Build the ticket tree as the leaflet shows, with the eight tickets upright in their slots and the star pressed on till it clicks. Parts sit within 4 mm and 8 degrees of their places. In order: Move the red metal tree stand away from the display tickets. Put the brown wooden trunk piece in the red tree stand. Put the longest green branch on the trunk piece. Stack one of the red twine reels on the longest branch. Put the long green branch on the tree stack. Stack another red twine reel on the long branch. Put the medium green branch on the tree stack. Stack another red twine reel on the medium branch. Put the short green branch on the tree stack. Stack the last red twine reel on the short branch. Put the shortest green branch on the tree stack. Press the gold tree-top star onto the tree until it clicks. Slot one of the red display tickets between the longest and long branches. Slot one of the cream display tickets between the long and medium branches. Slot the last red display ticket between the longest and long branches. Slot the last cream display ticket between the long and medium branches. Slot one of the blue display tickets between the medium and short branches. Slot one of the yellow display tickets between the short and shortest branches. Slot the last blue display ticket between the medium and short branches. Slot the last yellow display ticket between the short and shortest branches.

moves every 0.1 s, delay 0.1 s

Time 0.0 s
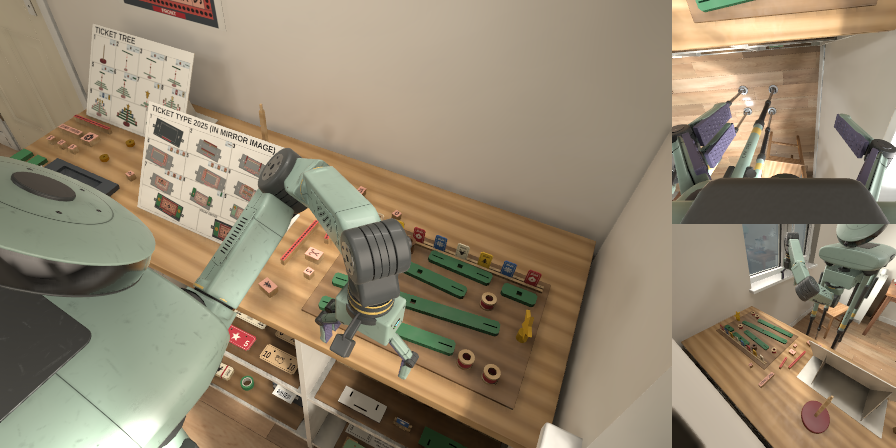C548 R508678343500600500583500445120e476656418

hold
B501498500
B504493501
B508487503
B513480505
B517474506
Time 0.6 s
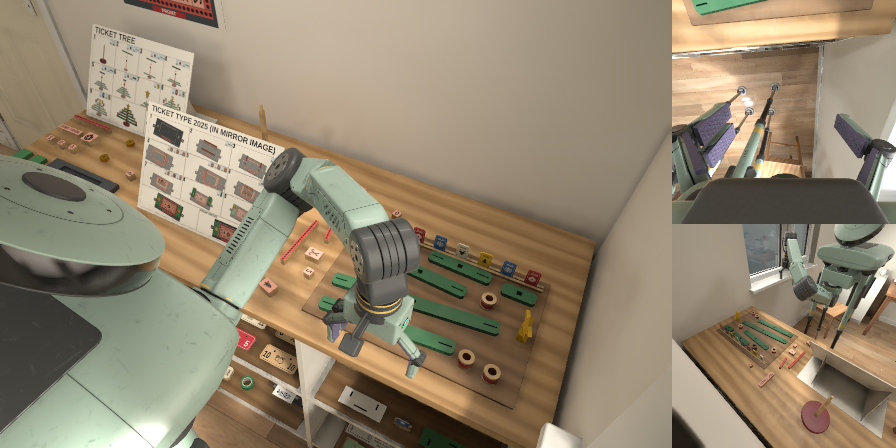C548 R514678343500600500584500445120e481656418

B520469507
B522464508
B524462508
B525461508
B525460509
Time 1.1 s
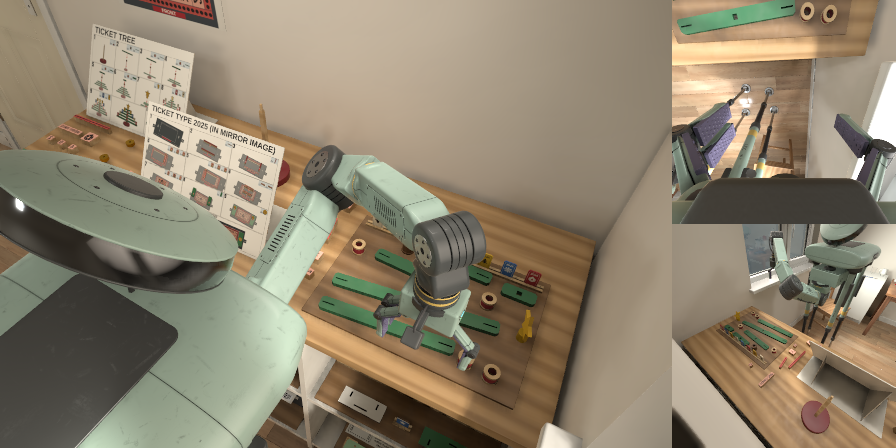C548 R538678347500600500586500448120e501656420

B525460509
B524462508
B522465508
B520468507
B517473506
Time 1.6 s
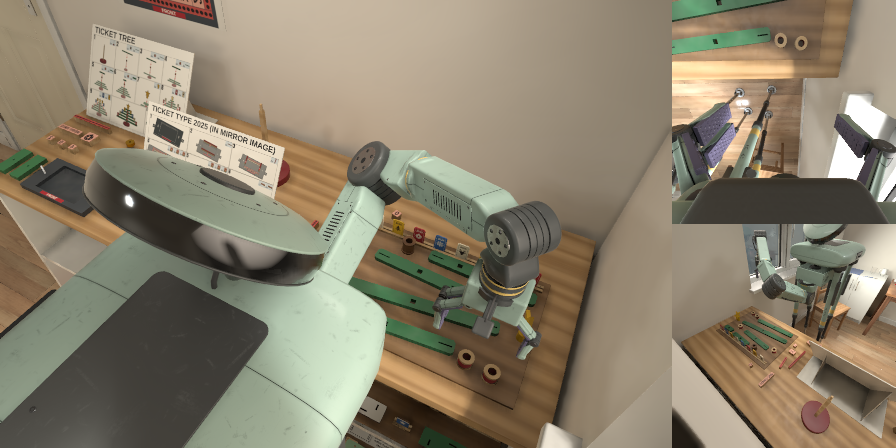C548 R558679350500600500587500451120e521656423

B514478505
B510485504
B506491502
hold
hold
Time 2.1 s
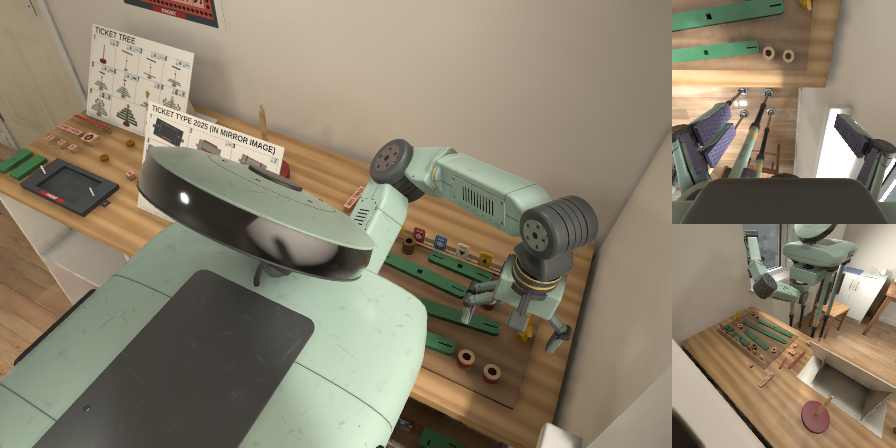C548 R566679352500600500587500452120e528656424

hold
hold
hold
R497500515501497500500
R493500531502493499497
R488500543503491499500e456496518
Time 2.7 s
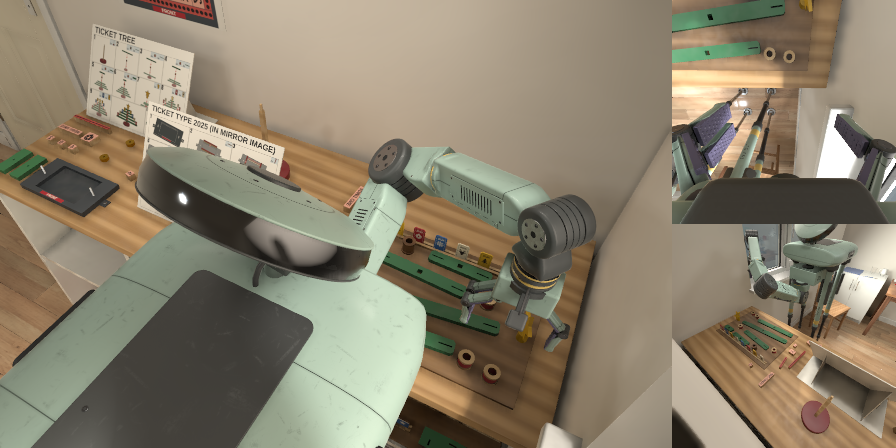C548 R565678357500600501589500455120e523657428

R485500550505489500495e446492517
R481499552505488500500e441492513
R478500552505489500500e445497510
R476500551505489501500e446498507
R475500550505488502495e445495501
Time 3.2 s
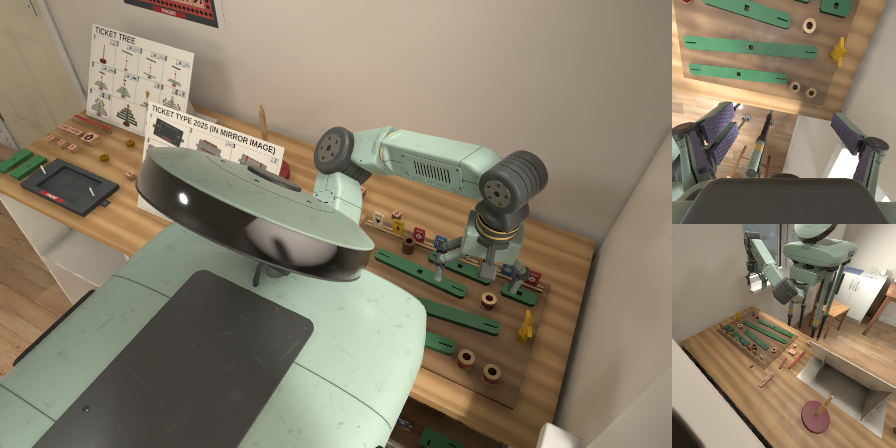C548 R554678386500600509597502475114e493655435

R474500550506488502500e443492495
R473500549506488501496e445492490
R472500550505488502500e448493487
R472499549505489502500e454495486
R473499549506489502500e460495485
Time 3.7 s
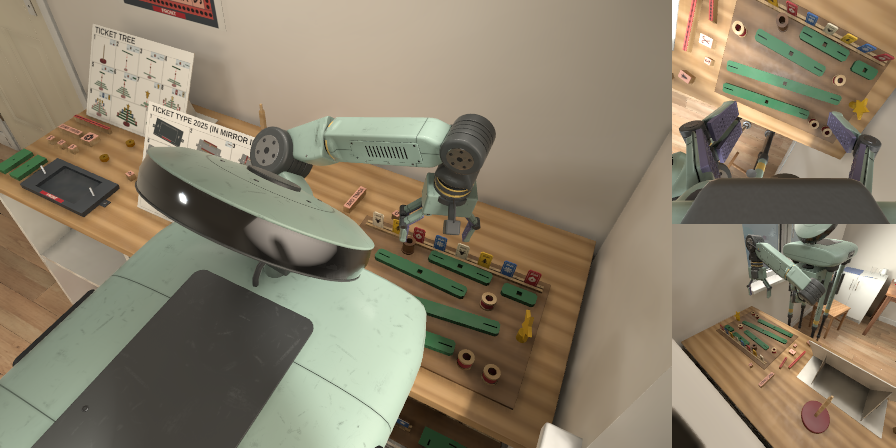C548 R541679410495599516600506496107e464652430

R472500550506488502496e464496485
R472500550506488501500e469498485
R473500550506488501496e474500487
R473499550506488502500e479500489
R473499548505489502500e483501491
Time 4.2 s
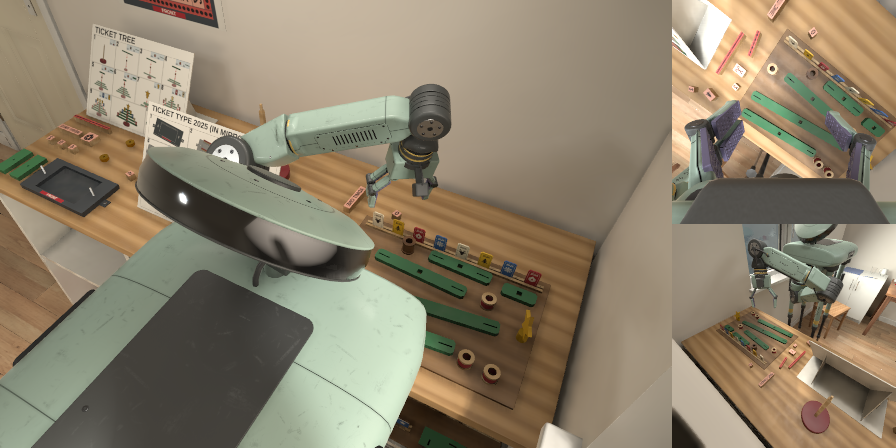C548 R524678440487596524597508521100e448652423

R473500548505489502500e486502493
R472500550506489502496
R473500549506489501500
R473500550506488501496
R474500549506488502500
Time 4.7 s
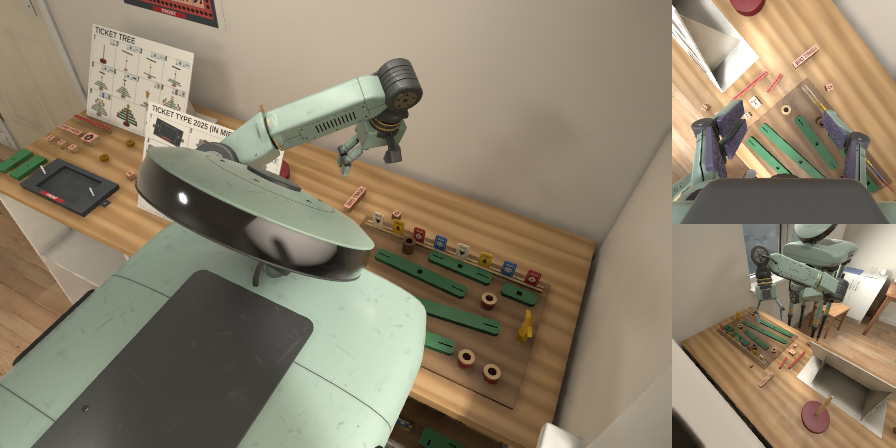C548 R511678464480594528592508539095e443653421

R474499549506489502500
R474499549506489502500
R474500549506489501496
R474500550506489502500
R474500550506489502496
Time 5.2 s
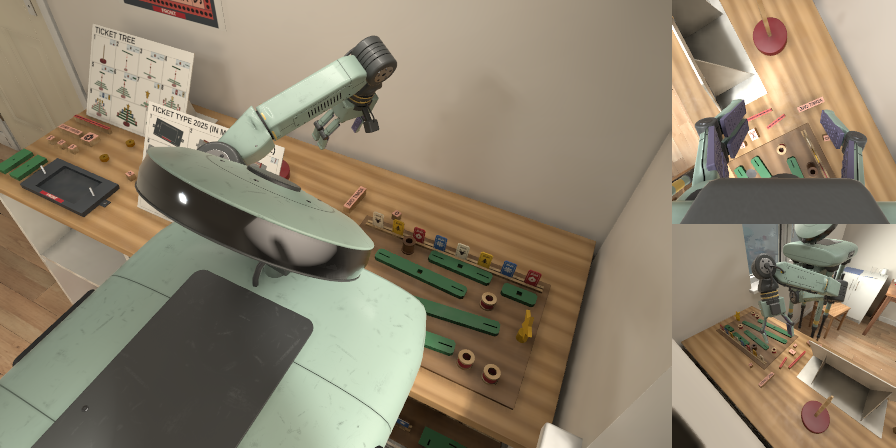C548 R494678493470590531579506560089e445654423

R473500548506488502500
R471502546506488502500
R467504544507488502500
R462506541507487503495
R457509534506486503500
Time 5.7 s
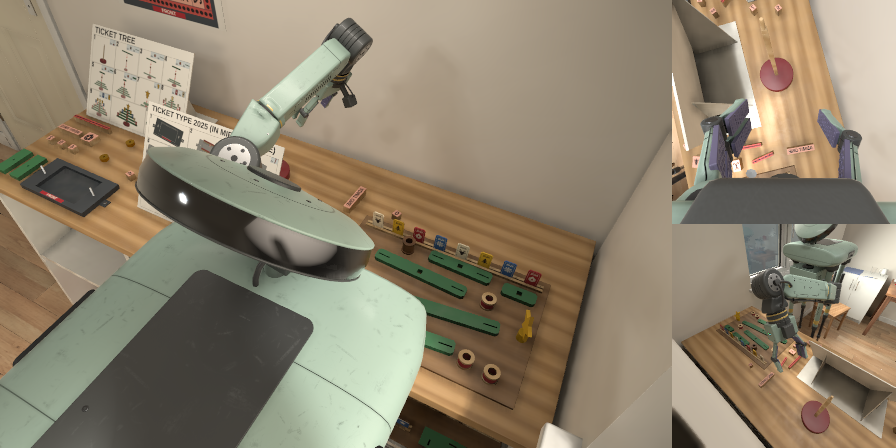C548 R478679515460587530565503576085e452656428

R455511525505487504497
R459512514505489504500
R467512505504492503500
R482507501502496502500
hold
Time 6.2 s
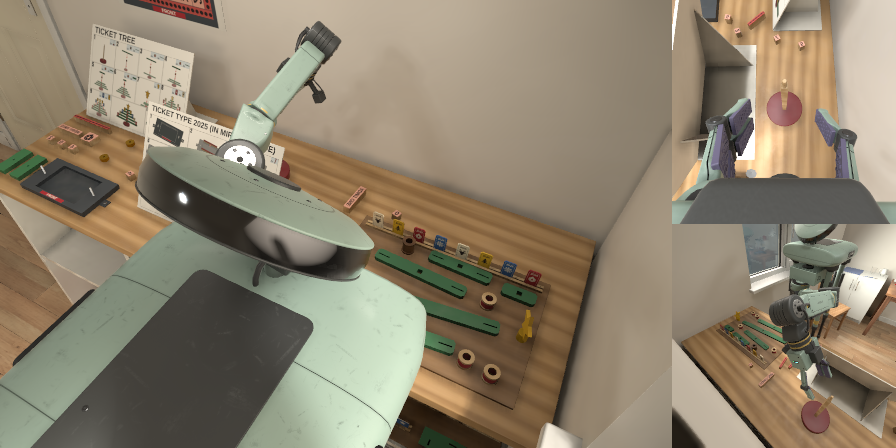C548 R456685523450582527548500588080e450659428

R502500500
Re499504502
hold
hold
hold
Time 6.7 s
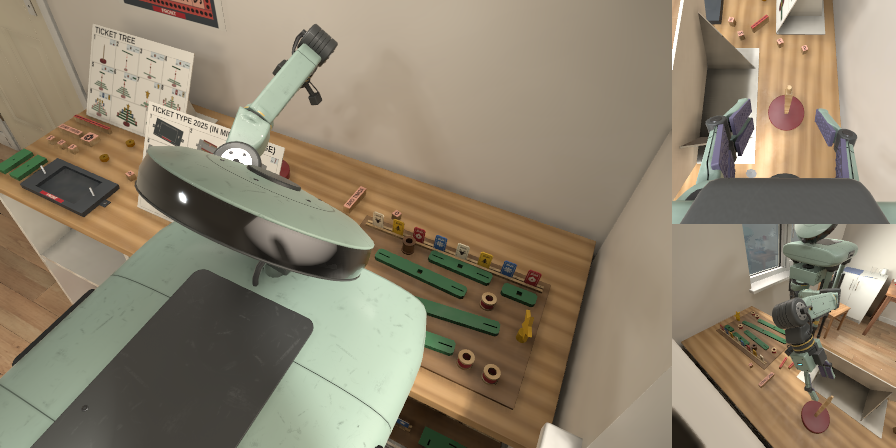C548 R456685523449582527548500588080e449660429

R496510505500499500473
R492519510501499500460
R490521511
R490517508
R491514505
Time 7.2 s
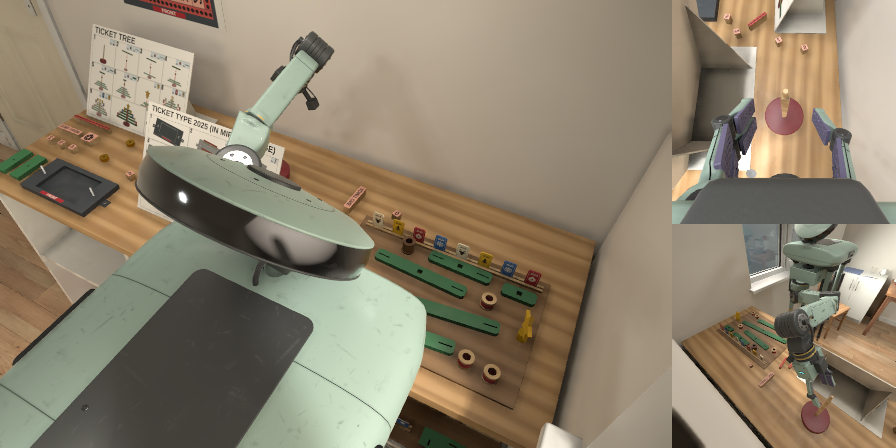C548 R453692527449582527547500588065e448664430

R492513504500500499500
R493513504
R493513504
R493512504
R492511504
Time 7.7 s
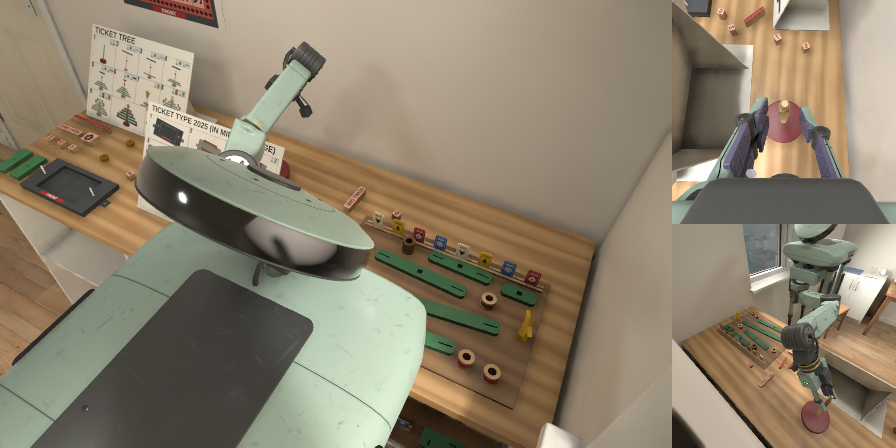C548 R449699529450582527547499588040e447667430

hold
R499502501
hold
R500500500500500500460
hold
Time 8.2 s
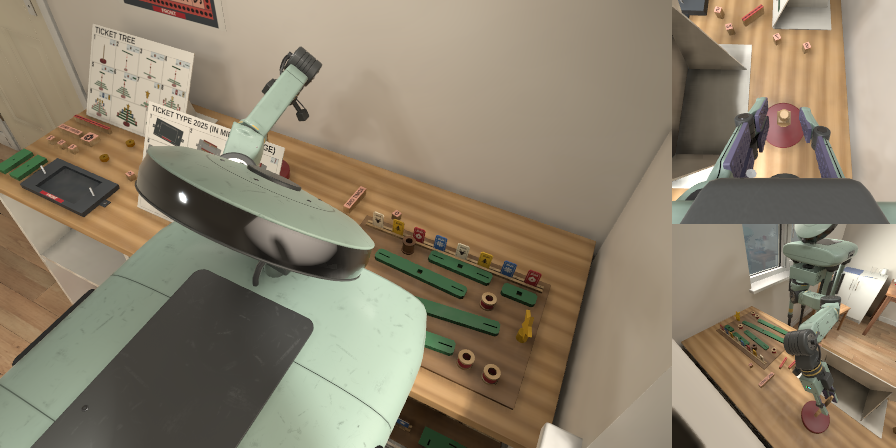C548 R447702530450582527547499588040e446668431

hold
hold
hold
hold
hold
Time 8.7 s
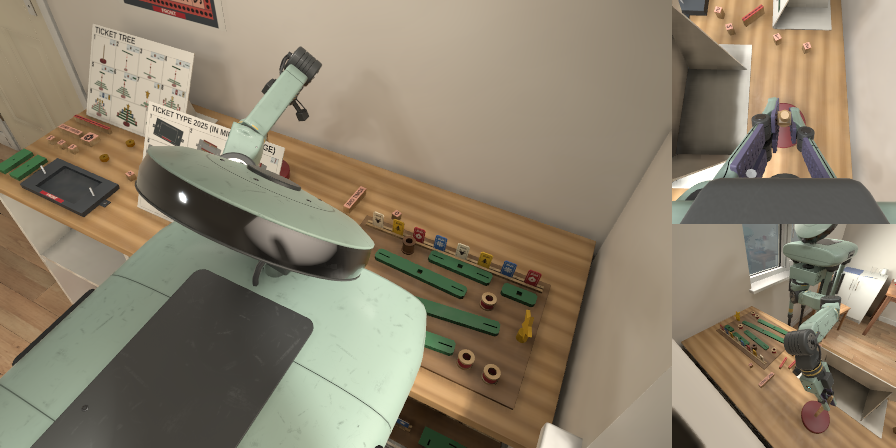C548 R447702530450582527547499588012e446668431

hold
hold
hold
hold
hold
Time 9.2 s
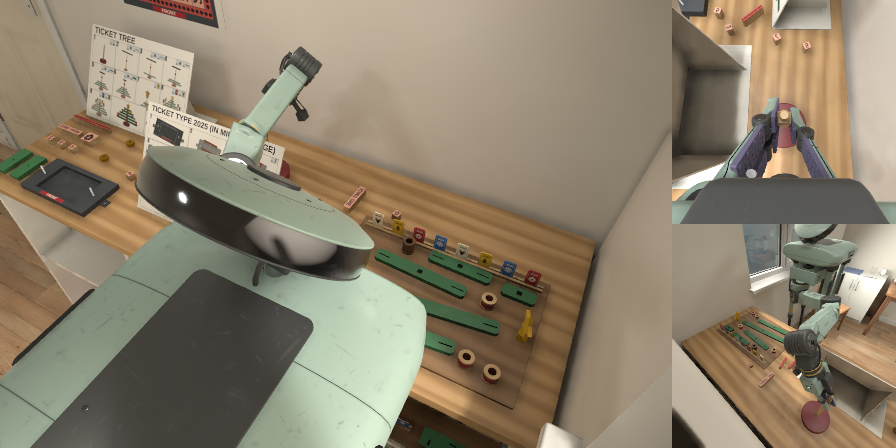C548 R447702530450582527548500588012e446668431

R500489500
R500479500
R501468499
R504463497
R512464494
R522473492
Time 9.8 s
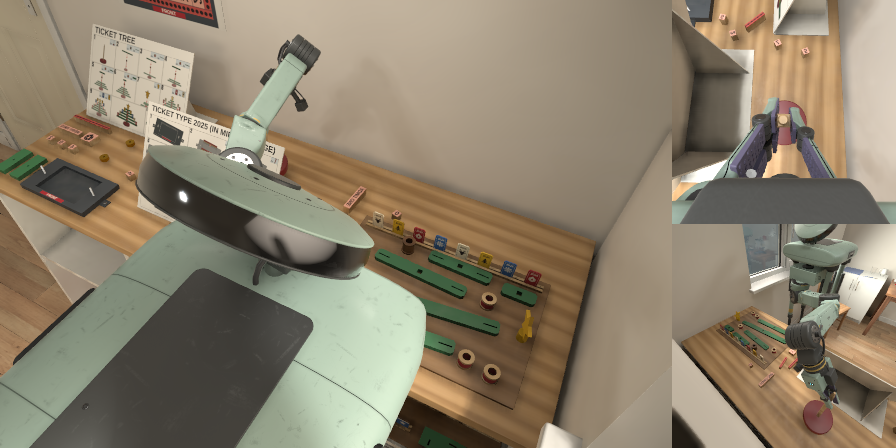C548 R449691530450583527547499588012e451663431

R533481487
R542488484
R546492483
R547494483
R546494483500500501500e514500504
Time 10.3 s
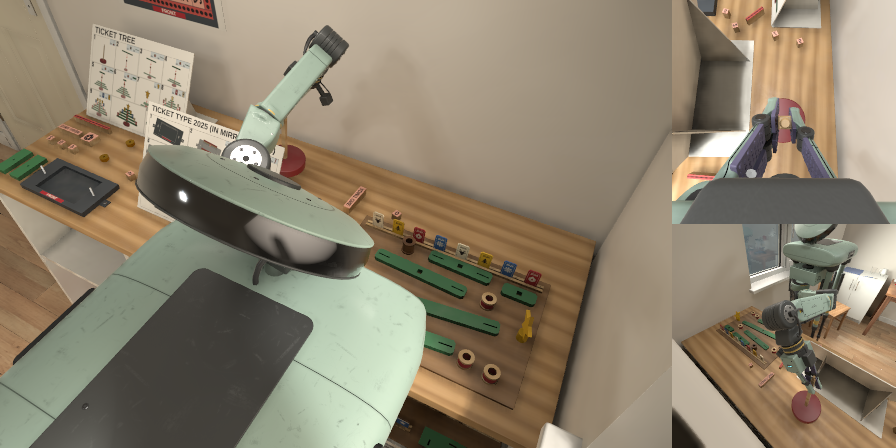C548 R470687522450582527547499588012e455659431

R546493483e516501505
R545494483e518499505
R546494483e520497504
R546494483e522497504
R547494482e523497503
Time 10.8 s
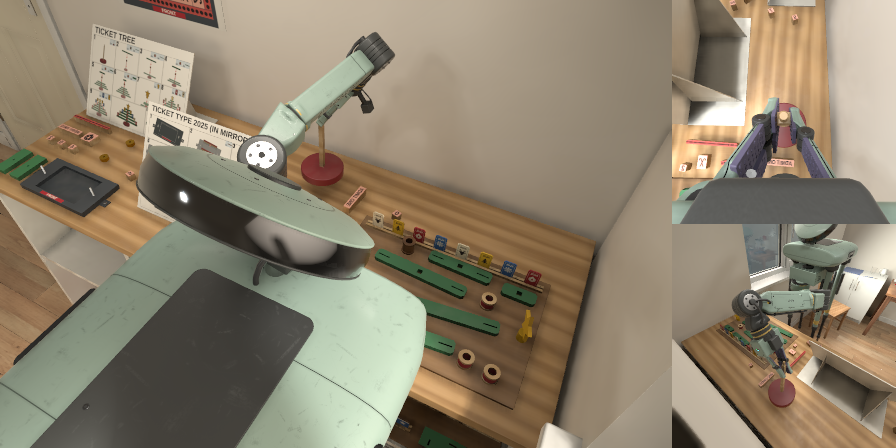C548 R495687514450582527547500588012e465659434

R547495481e525496503
R547496480e526495502
R545497479e525491499
R544497478e526488497
R544497478e527488496
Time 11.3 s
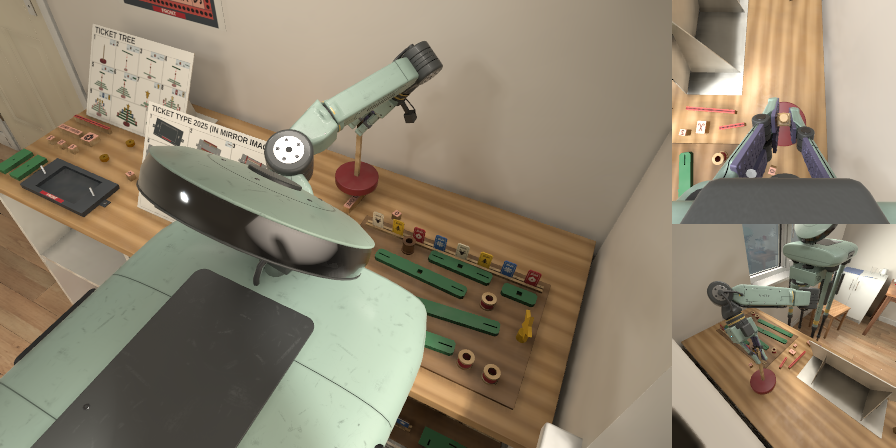C548 R520688504450582527547500588012e479656435

R543498478e527490495
R544499477e529490494
R543499477e530492494
R542498477e530494494
R539499478e529495493
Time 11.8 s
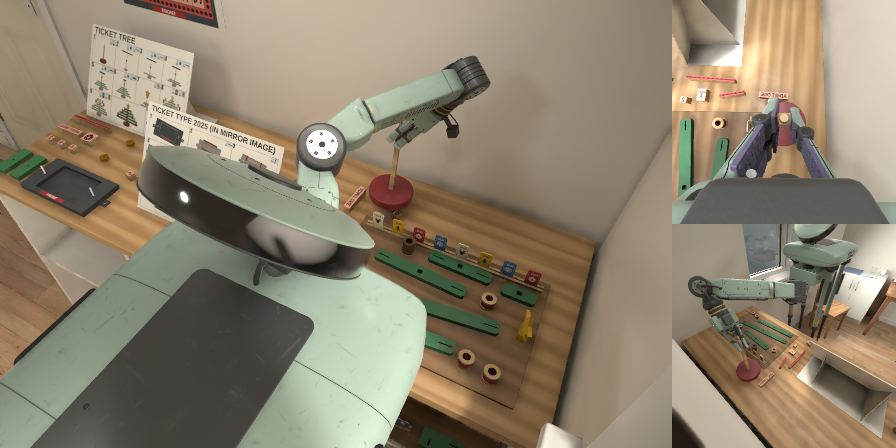C548 R543690492450582527547500588012e494653434

R537500480e528497493
R532500482e525498494
R530501482e524498493
R530501483e524500492
R531501482e525502492
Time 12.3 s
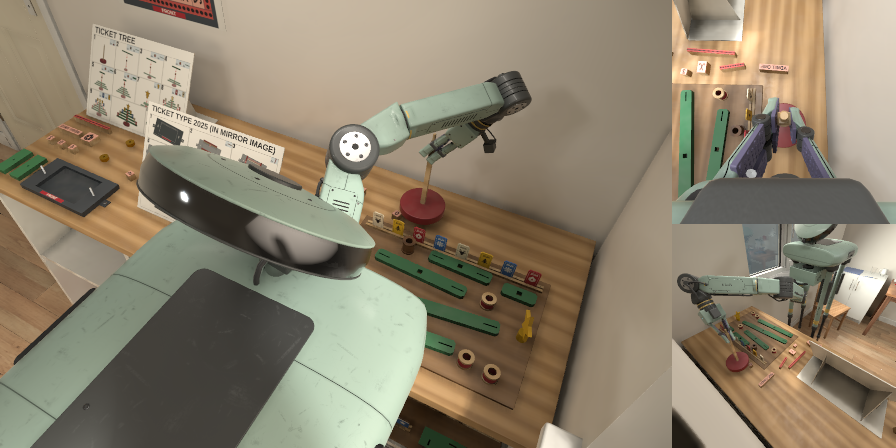C548 R559693484450582527547500588012e509652431

R530502482e525501492
R529501483501501500500e525501492
R526500485e523501491
R516498490e514500493
Re506499497
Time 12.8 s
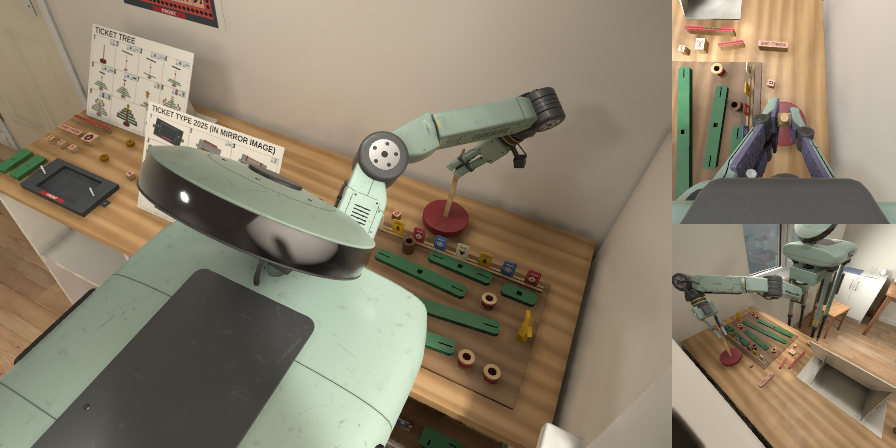C548 R574697475450582528548499588012e520654427

hold
hold
hold
hold
hold
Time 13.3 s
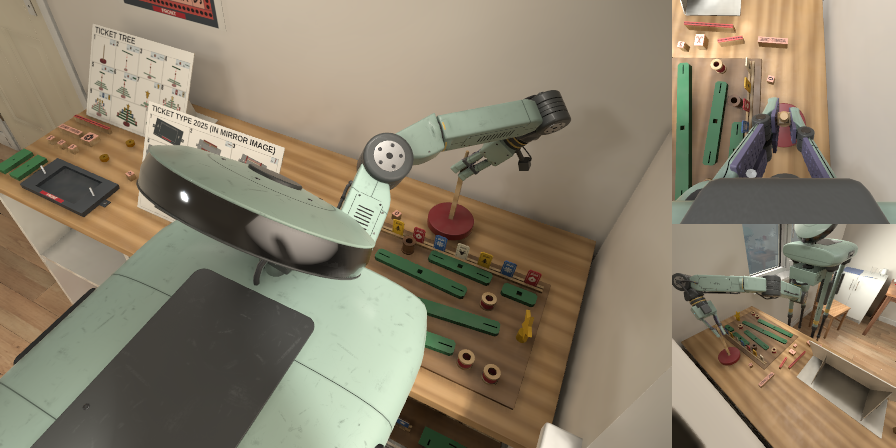C548 R574697475450582528548499588012e520654428

hold
hold
R500493498
R500492497
hold
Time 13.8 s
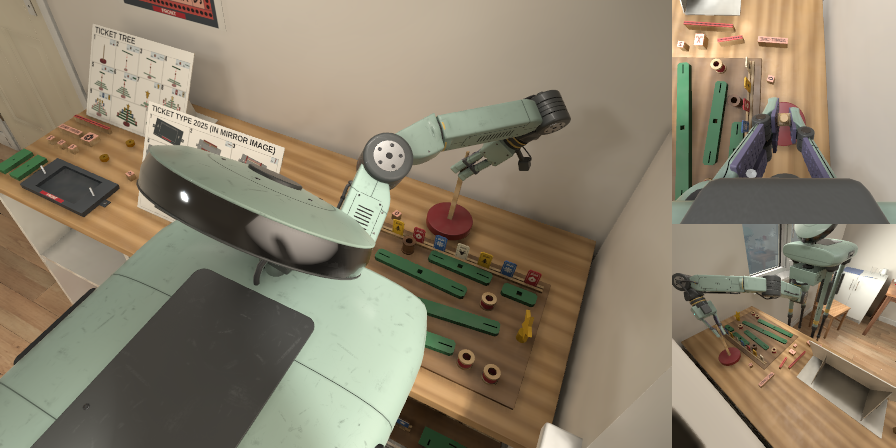C548 R574697475450582528548499588012e520653428

hold
hold
R500498499
R500501499
R500501499
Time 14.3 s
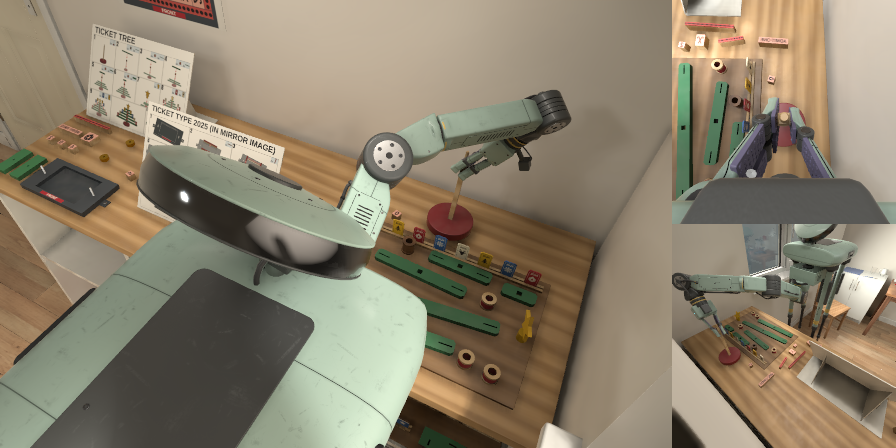C548 R574698475450582528548499588012e519654428

R500499498
R500498498
R500498498
hold
R500501499500500500533
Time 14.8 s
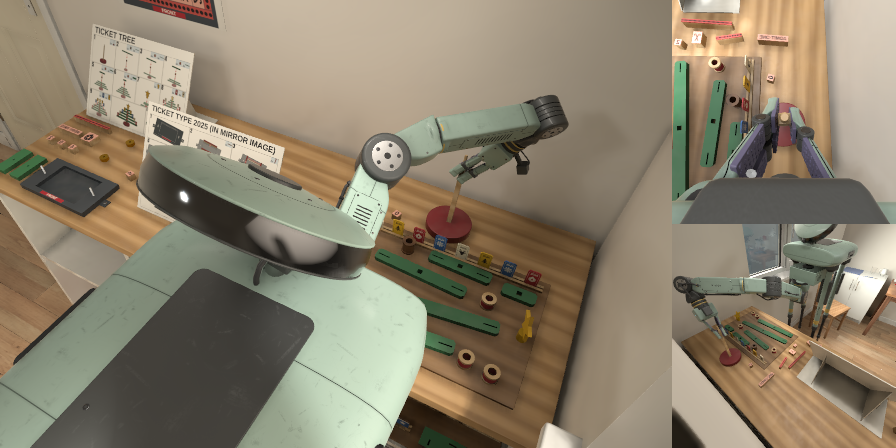C548 R574700475450582528548499588012e519654429

hold
hold
hold
hold
hold
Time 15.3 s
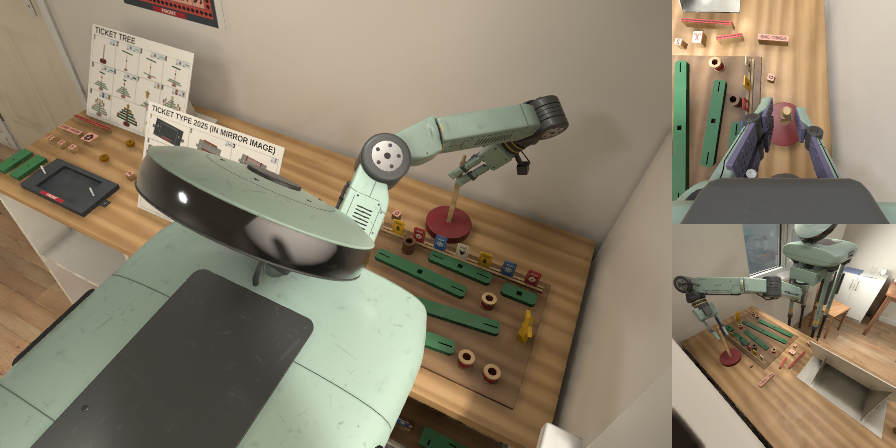C548 R574700475450582528548499588036e519655429

hold
hold
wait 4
R500501501
hold
hold
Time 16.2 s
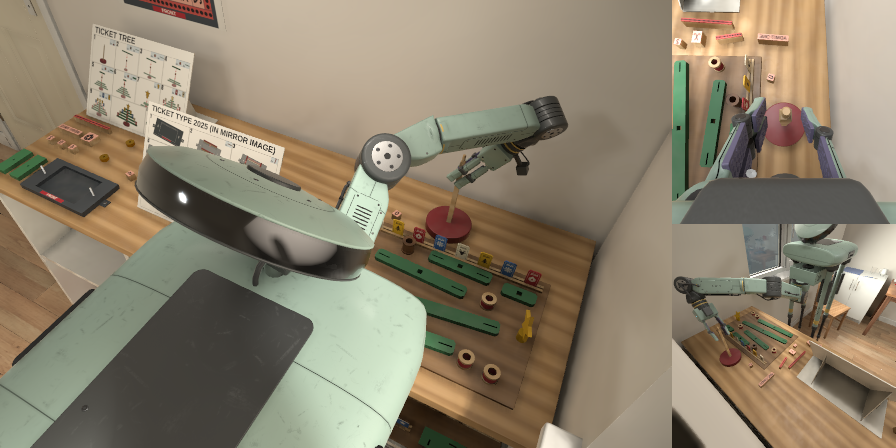C548 R574700475450582528548499588045e519655429

R500500500
hold
R502500499
R512500494
R522501488e522503491
R526502482500503501500
R521504481500506500500
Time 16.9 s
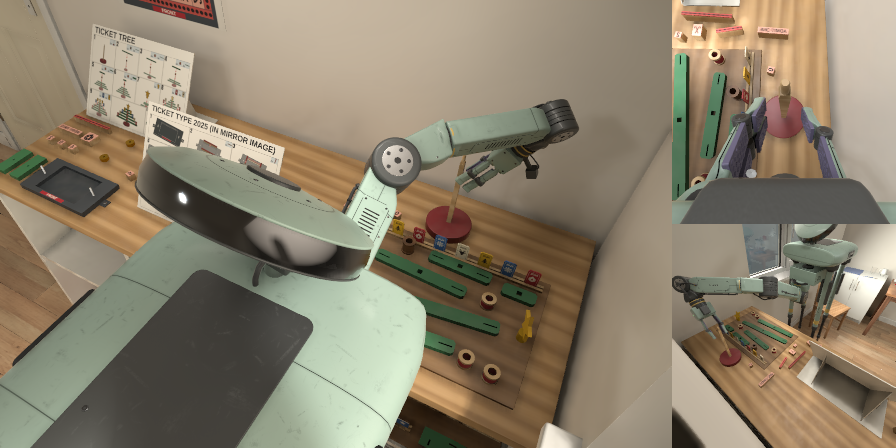C548 R583701469450582529550500586045e526656426

R504508484500511500500
R487512487500515500500
R478513488500518500500
R476513488499518500503e457489510
R477514488499518500500e458498512
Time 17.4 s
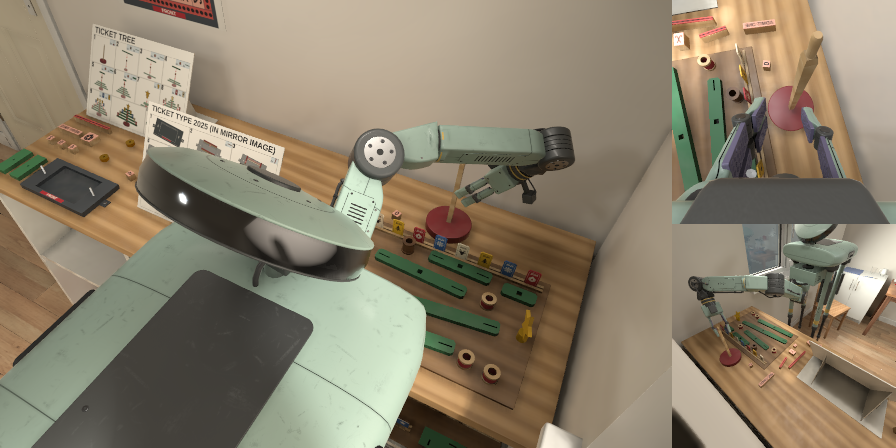C548 R575708462461581543574499568047e511650429

R478514489499517500500e460507514
R476514488499517500500e459510513
R477513489499517500500e461515513
R477513489499518500500e461513510
R478514489499518500500
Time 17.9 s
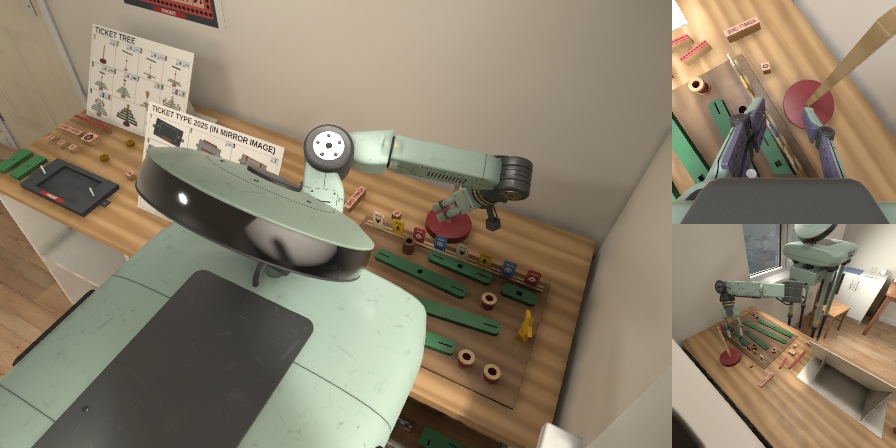C548 R564714457476582552591499542048e489656436

R478514488499517501500
R477514488500517501500e462510501
R477513489500518500500e459515501
R476514489499518500503e458515498
R478514488499517500500
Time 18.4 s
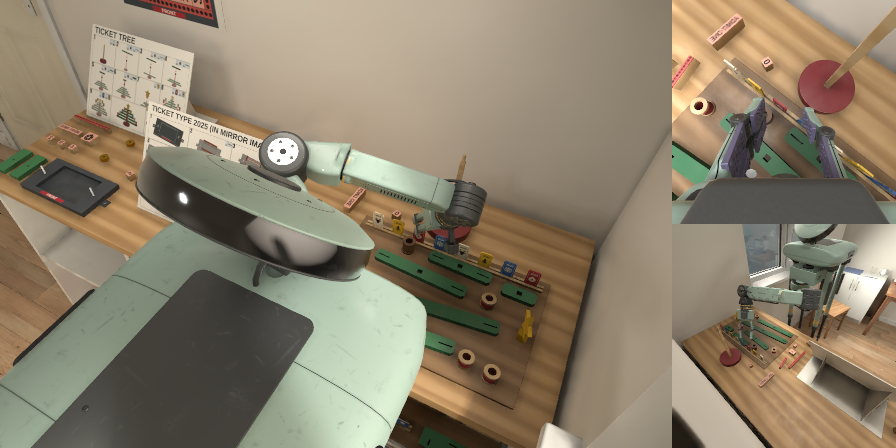C548 R551722450494582557599500510048e467661436

R478514488499517500500
R481512490500515500500
R485509492500512501500
R492505495
R497502499499502500500
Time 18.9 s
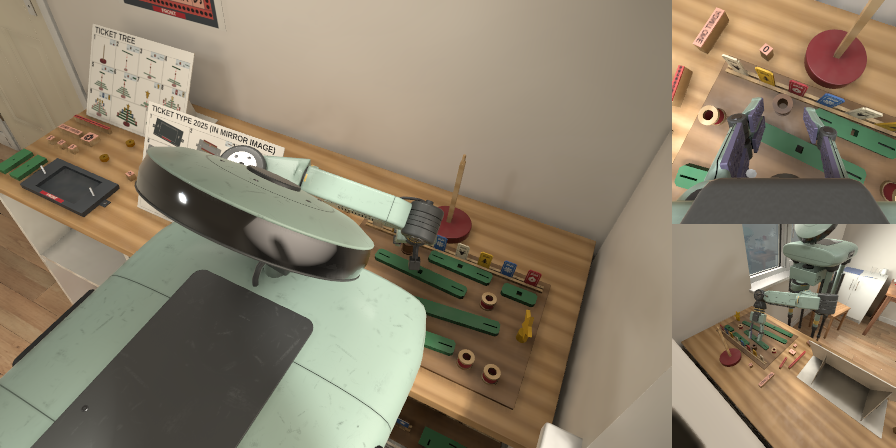C548 R542727445508582557599500486051e451665431

hold
R500500500
hold
hold
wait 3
R501505509
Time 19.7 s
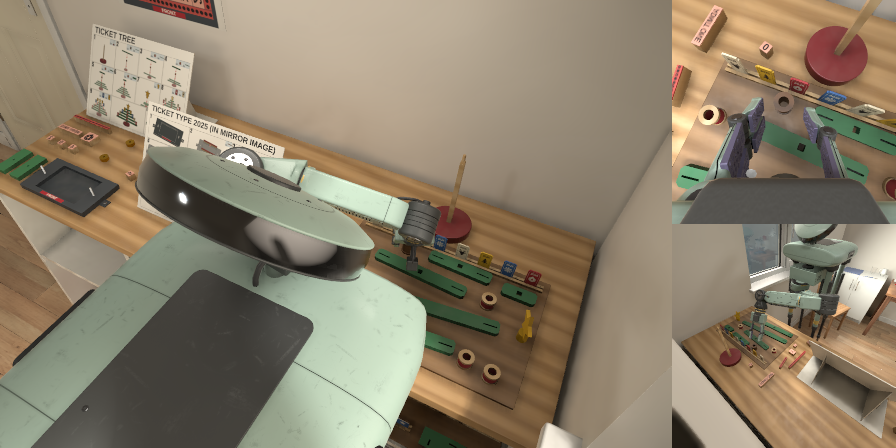C548 R542727445508582556599500485051e450665431

R502511516
R502517517
R501520513
R501520508
R501518503
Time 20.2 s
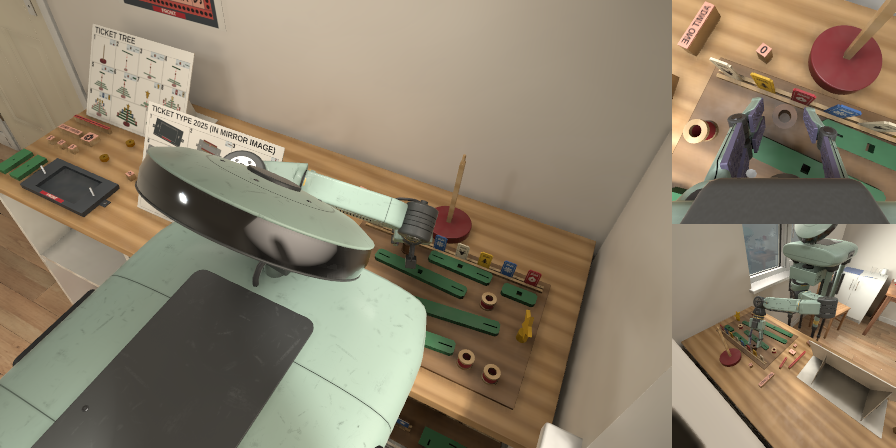C548 R543736453508582556599500486051e451670433

R500513500501500500500
R499509499
R499505500
hold
R500500500
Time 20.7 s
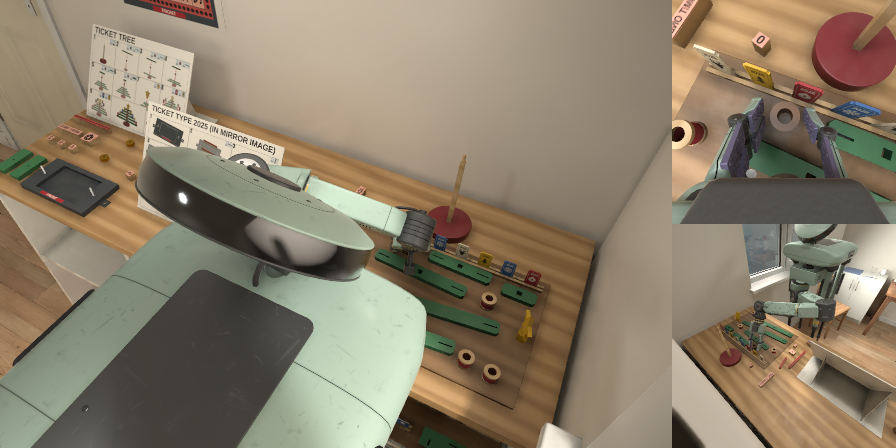C548 R543741453508582557599500486051e451672434

R500500500500500500467
hold
hold
hold
hold
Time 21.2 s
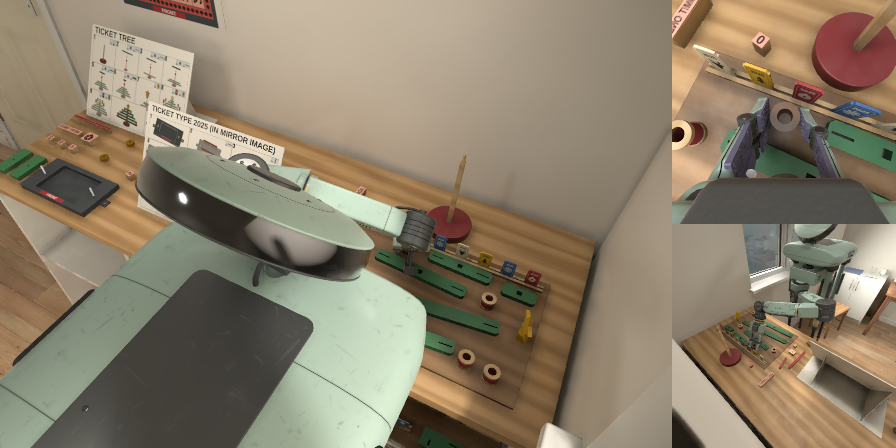C548 R543741453508582557599500486031e451672434

hold
hold
hold
hold
hold
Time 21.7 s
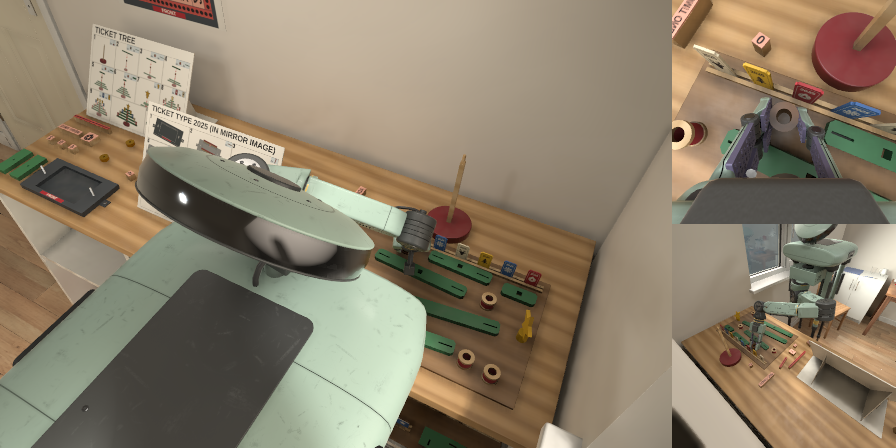C548 R543741453508582557599500486030e451672434

R500486500
R501472500
R503462503500499500500e499485494
R507458508500498500500e504488497
R512454514500497500500e510499504
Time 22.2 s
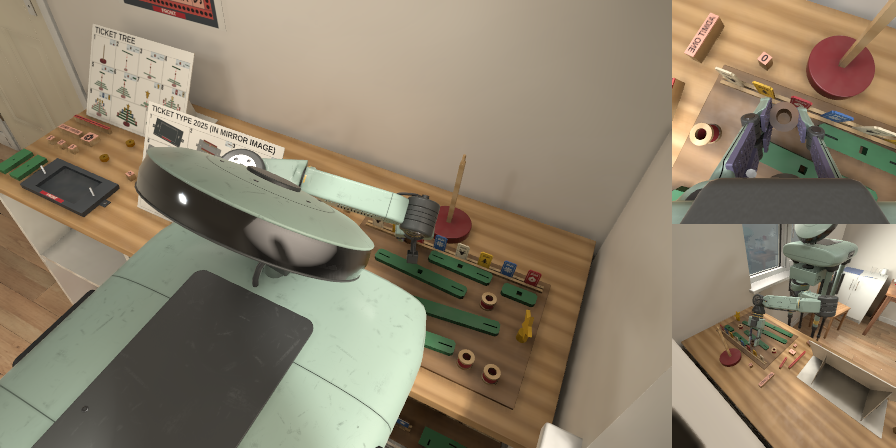C548 R545726454507582557599500487030e451666432

R514453517500497500500e516498506
R515454519500496500500e519488503
R516453519501496500500e522480500
R517454519501496500500e523480499
R518455519501496500500
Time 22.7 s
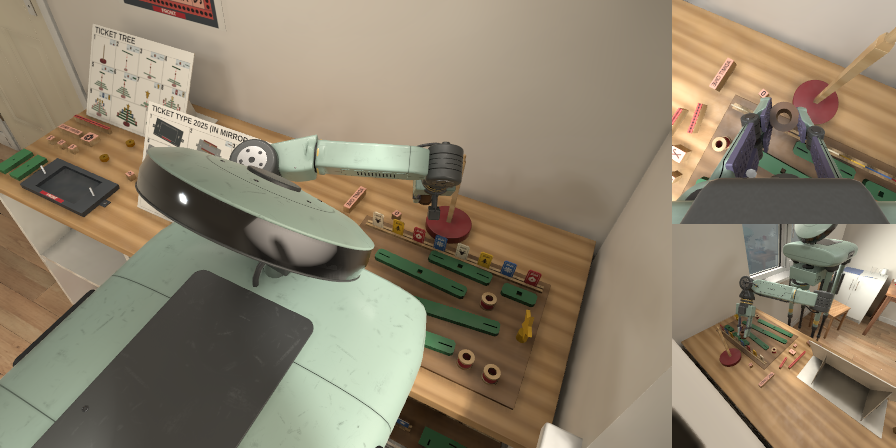C548 R554698465503582557600500495030e461660433

R520455519500496500500
R523457518500496500500
R528461517501496500500e539491503
R531468515502496500500e544500506
R530485510501497500500e537502504
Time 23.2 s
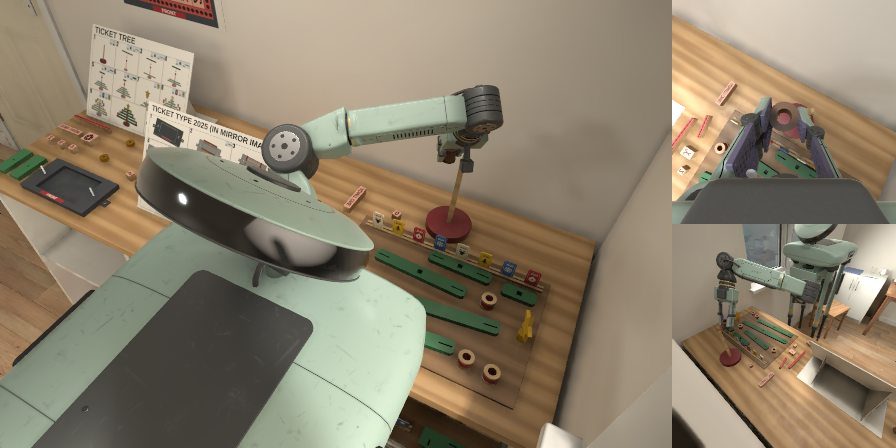C548 R567678473499582557600500502030e481653434

R524500505501498500500
R513505502
hold
hold
hold
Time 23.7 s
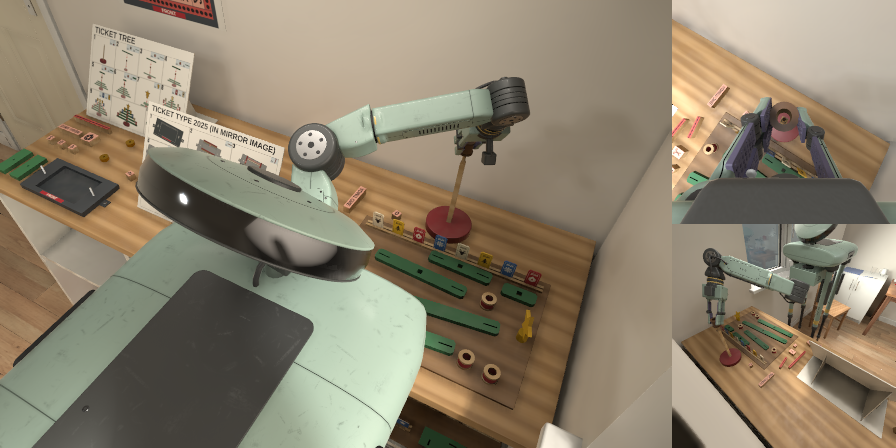C548 R573678475498582557600500504030e488653434

hold
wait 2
R500505500500500499500
R501511500499500499500
R501515500499500499500
R500515500
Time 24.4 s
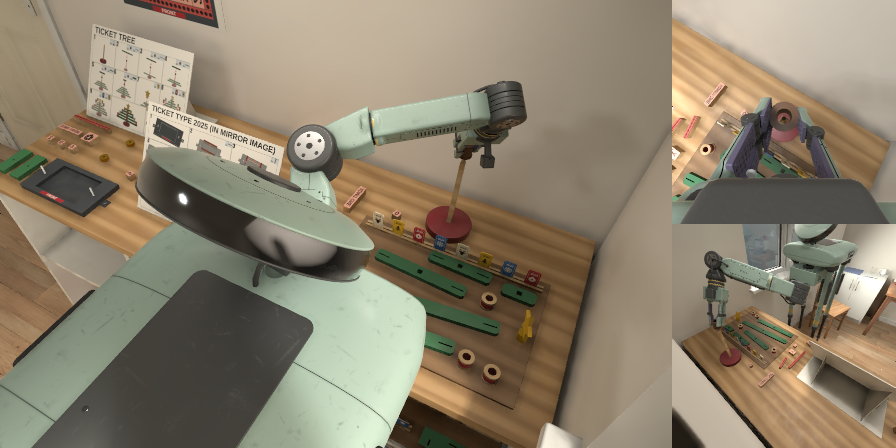C548 R573682475499582557600499503030e487655435

R500515500
R500517500
R500524500
R500530500
R500535500
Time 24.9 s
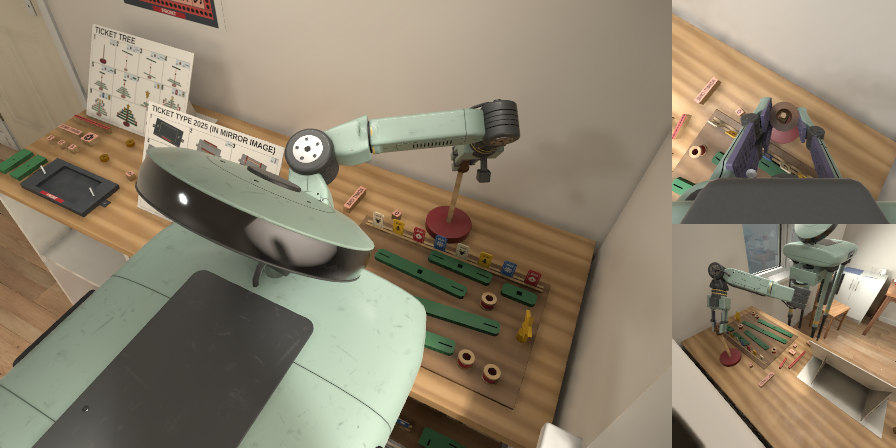C548 R573694475499582557600499504030e485660437

R500537500e497519508
R500538500
R500539500
R500537500
R500538499
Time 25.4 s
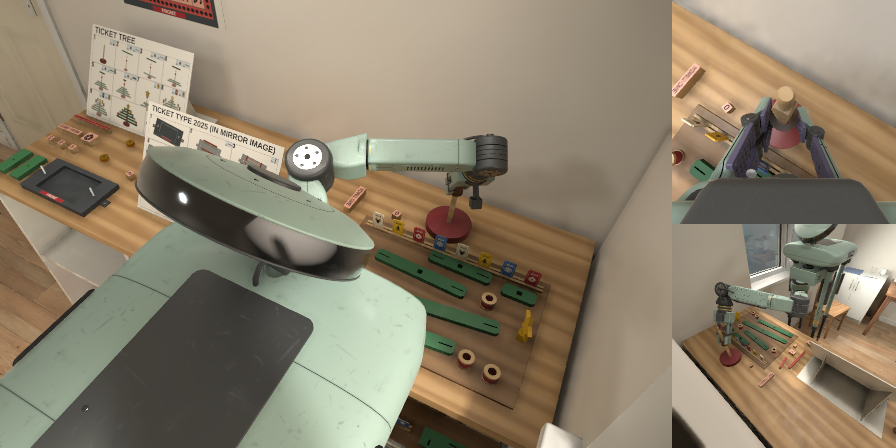C548 R573715475499582557600499504030e484669441

R500537500
R500538500
R500533500e500518504
R500529499e500518504
R500521500
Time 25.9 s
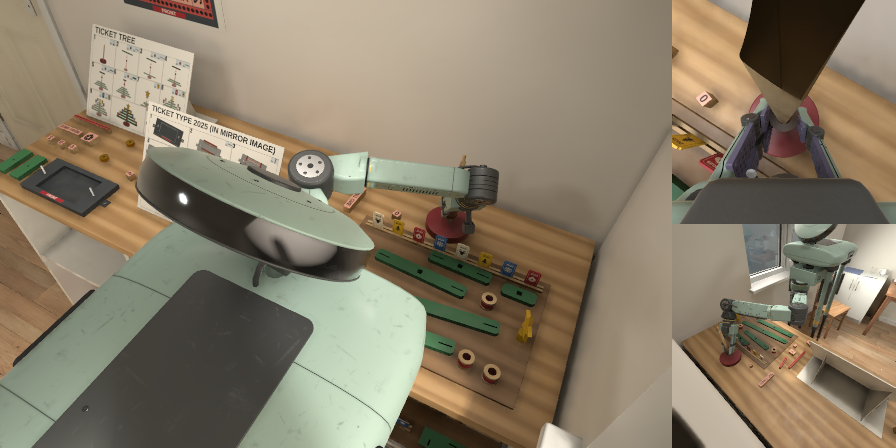C548 R573733475499582557600499504030e484679443

R500515500500500500520
R500508500
hold
hold
hold
